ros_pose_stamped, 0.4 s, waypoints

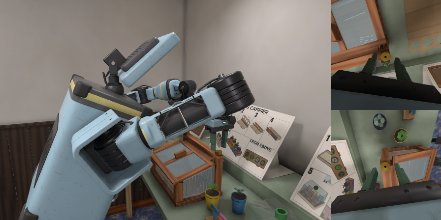R 496 -119 222, 0 0 -100, -99 -11 0, 46. L 503 169 223, 0 0 -100, 52 86 0, 46. Base. Camera -56 -852 580, 38 90 -22, 92 -39 0
right_pose: {position: {x: 0.4962, y: -0.1187, z: 0.2225}, orientation: {x: -0.744, y: 0.668, z: 0.000, w: 0.002}}
right_gripper: {position: 0.0458}
left_pose: {position: {x: 0.5033, y: 0.1687, z: 0.2228}, orientation: {x: -0.268, y: -0.963, z: 0.001, w: 0.001}}
left_gripper: {position: 0.0457}
base: {forward: 0.0000, left: 0.0000, turn_left: 0.000}

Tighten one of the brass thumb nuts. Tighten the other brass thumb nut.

right_pose: {position: {x: 0.4492, y: -0.1471, z: 0.2619}, orientation: {x: -0.745, y: 0.667, z: -0.001, w: 0.001}}
right_gripper: {position: 0.0463}
left_pose: {position: {x: 0.4573, y: 0.1980, z: 0.2636}, orientation: {x: -0.267, y: -0.964, z: 0.000, w: 0.001}}
base: {forward: 0.0000, left: -0.0001, turn_left: 0.000}
